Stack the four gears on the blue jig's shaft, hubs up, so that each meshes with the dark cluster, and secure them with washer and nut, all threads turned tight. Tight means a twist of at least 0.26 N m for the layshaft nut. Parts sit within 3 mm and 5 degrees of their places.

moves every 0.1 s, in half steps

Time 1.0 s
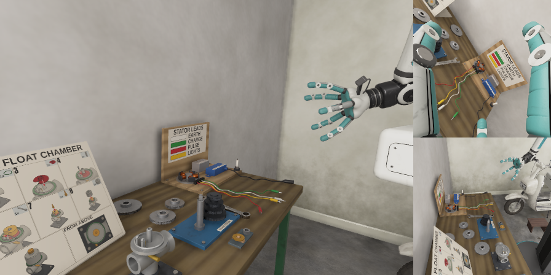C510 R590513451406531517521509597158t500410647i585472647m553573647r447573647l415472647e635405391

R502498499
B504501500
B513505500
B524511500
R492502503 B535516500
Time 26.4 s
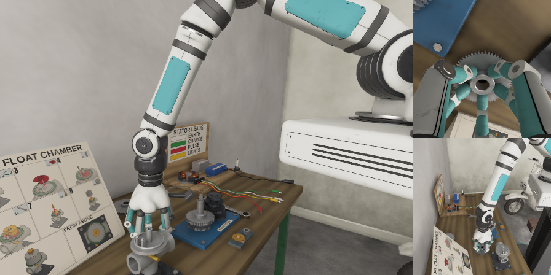C510 R468595396500600500421500439034t500475647i525492647m515521647r485520647l476492647e516442386

Rt500502500i496501500m499498500r503496500l505501500
Ri499500500r501499500l501500500
Rt500509496i488504494m492489494r507490494l511504494
Rt500518491i477507487m485480487r514481487l522508487
Rt500523486i470510480m481474479r518474479l529510480
R502496499t500522487i471509481m482475480r518475480l528509481
R502484499
R503468501i472508482m482476481
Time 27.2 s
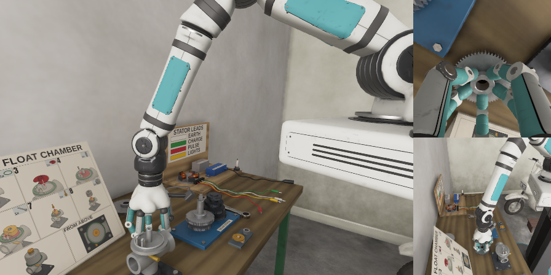C510 R468594395500600500421500439029t500477646i522493646m514519646r487519646l479493646e516442386

R503440501
R506412501
R509394503
R521390510
R540400524500510500500
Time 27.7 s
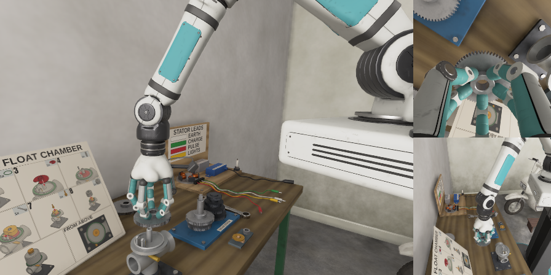C510 R470573396500600500421500439029t500477646i522493646m514519646r487519646l479493646e527426385

R560416537499522498500
R581446547499526498500
R592472552500526500500
R592490552500526500500
R580496548500522500500
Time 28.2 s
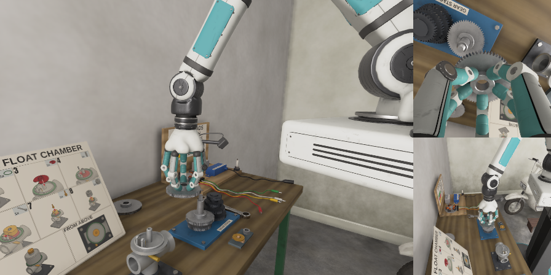C510 R490562409500600500409499458029t500477646i522493646m514519646r487519646l479493646e543414390

R560504537500518500500
R542508523500512500500
R521504510502506499500
hold
R503494501
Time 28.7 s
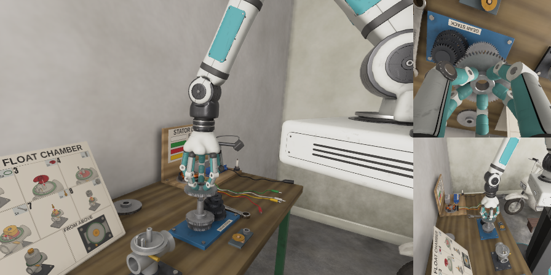C510 R499564414500600500406500467029t500477646i522493646m514519646r487519646l479493646e546413393

hold
R503496501t500520488i474508483m482478482r517477482l526508483
R503512501t500518490i476507486m484480485r515479485l523507486
R504530499t500516492i478506488m485481487r514481487l521507488
R504542499t500515492i480505489m486482488r513482488l520506489
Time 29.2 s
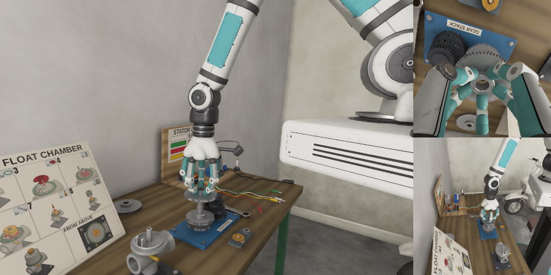C510 R499569414500600500406500466030t500477646i522493646m514519646r486519646l478493646e543415394

R502546499i481505489m487483488r513483488l519506489
R502544499t500514493i481505490m487484489r512484489l518506490
R503540501i482506490m489484490
R503528501r511484490
R503518501t500510495i486504493m491488493r509488493l513504493
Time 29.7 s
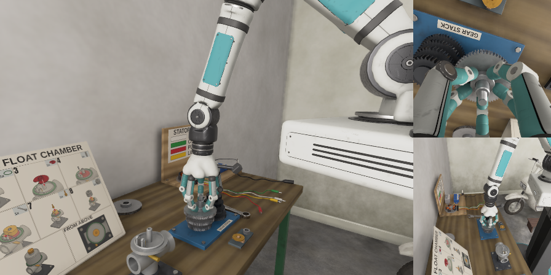C510 R499580414500600500406500466030t500477646i522493646m514519646r487519646l478493646e535423398

R503506501t500503499i495501498m497496498r503496498l505501498
Rt500499500i500499500m499500500r499500500l499500500
Rm500501500r499500500
Rt500499500i500500499r499500500l499500500
Rt500499500i501500500m500501500r499501500
Rt500497500i502499500m501503500r498502500l497499500
Rt500493500i506498500m504506500r495506500l494498500
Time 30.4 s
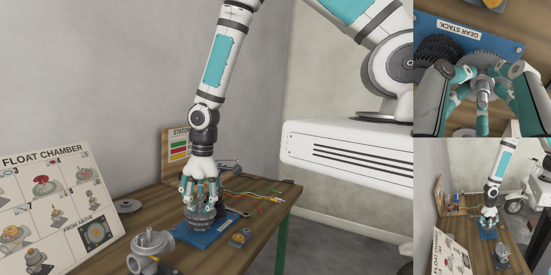C510 R499580414500600500406500466036t500474646i525492646m516521646r485521646l475492646e535423398

Rt500492500i507498500m504507500r495507500
Rt500492500i507498500m504506500r495507500
Ri505498500m503505500l497499500
R504490499
R504474499m501501500l499500500
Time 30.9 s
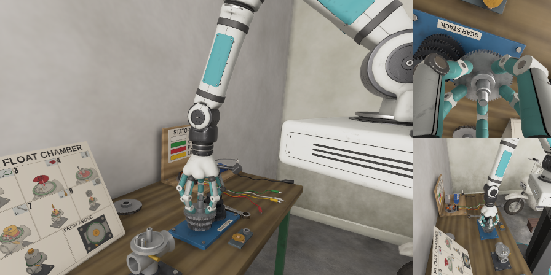C510 R499579414500600500406500466054t500465646i533489646m520528646r480528646l470490646e535423398

R500450500t500505499i492502498m495493498r505494498l507503498
R495428503t500511497i485505495m491487495r509487495l515505495
R473426513t500501501i499500501m500499501r501499501l499500501
R441448530t500500501i501500501m501501501r500500501l498499501
R416476544t500496502i506498503m504505503r496505503l491497503
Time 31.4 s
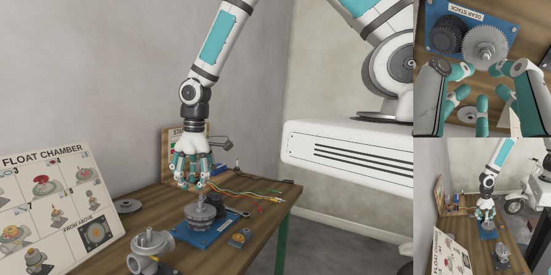C510 R490564419500600500406500466043t500469646i527491646m517523646r483523646l474492646e542416395

R406498550
R405510549m501502501
R407516548
R408518546i501500500
R408522546
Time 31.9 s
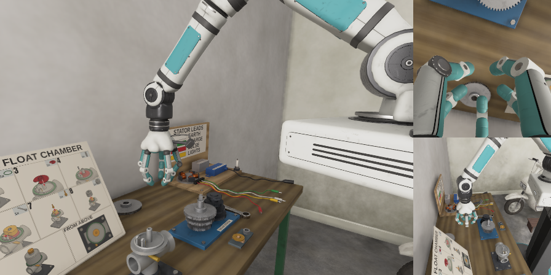C510 R464568432501600500406501466047t500468647i530490647m518525647r482525647l470490647e529430401

R408526546
R408526549
R411526547
R418530543
R436532533
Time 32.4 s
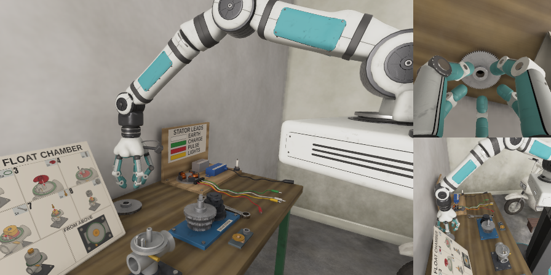C510 R440576444501600500406501466047t500468647i530490647m518525647r481525647l470490647e517453407

R458532520
R481524511
R495512503
hold
hold
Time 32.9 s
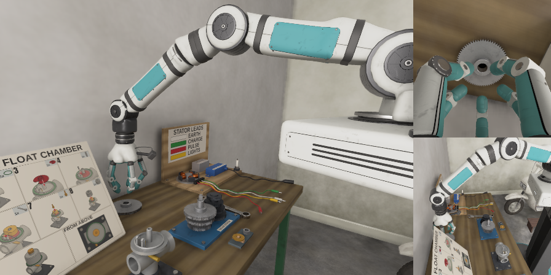C510 R436581446500600500406500466047t500468647i530490647m518525647r481525647l470490647e514464409

R502510499
R502524499
R502538499
R502544499
R503542498
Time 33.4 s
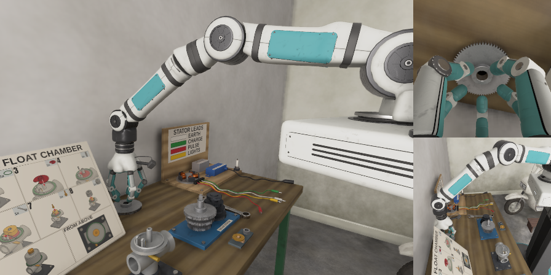C510 R436590446500600500406500466047t500468647i530490647m518525647r481525647l470490647e513470409

R502530499
R503520501
R503514501t500502500i498501500m499498500r501498500l502500500
R504508499t500506500i495502500m497496500r503496500l505501500
R504504499m497496500
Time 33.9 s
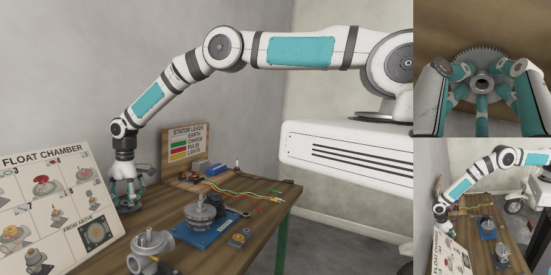C510 R436595446500600500406500466041t500472647i527491647m517523647r483523647l472491647e513475410

Rt500506500i495501500m497496500r503496500l505502500
Rt500506500i495501500m497496500r503496500l505502500
Rt500506500i495501500m497496500r503496500l505502500
Rt500500499i497501500m500499500r503496500l505502500
Rt500506497i493502497m496493497r505494497l507502497
Rt500515493i481506490m488484490r511485490l518506490
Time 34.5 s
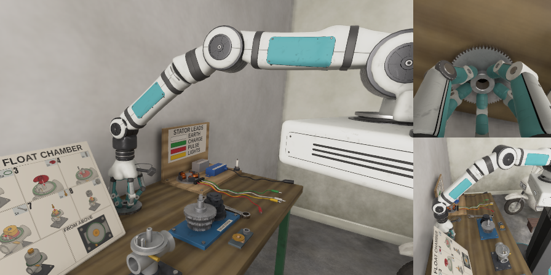C510 R436595446500600500406500466032t500476647i523492647m515520647r486519647l478493647e513475410

Rt500523488i471510482m482476482r517477482l527509482
Rt500524487i470510480m481475480r518475480l529510480
R503496498l529509480
R503484498t500522487
R503468498m482474480l529508481
R506438498
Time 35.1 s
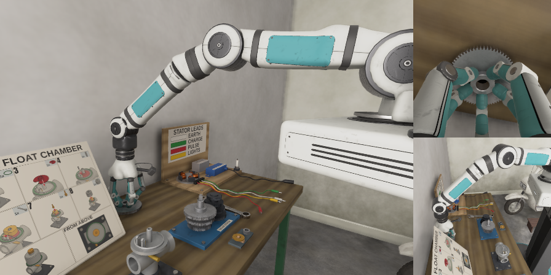C510 R436593446500600500406500466029t500478647i522493646m513519646r486518646l479493646e513473409

R516414494
R540404481
R567412467
R585430458
R593446455
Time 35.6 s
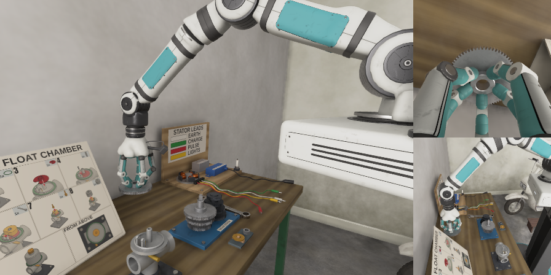C510 R448573440499600500406500466029t500478647i522493646m513519646r486518646l479493646e520445406

R596454453
R598454452i470508480m483474480r519476480
R599456451
R599460451
R599470451
